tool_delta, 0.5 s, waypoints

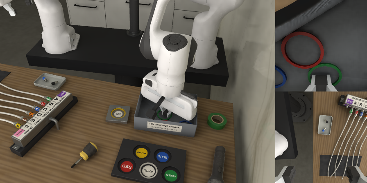R -394 337 829, 15 99 -5, -21 -1 -98, 80. L 105 626 610, 0 100 -1, -78 0 63, 0. Camera 1423, 0 65 76, 100 -1 0

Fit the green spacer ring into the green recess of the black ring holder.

L500500486500500500516
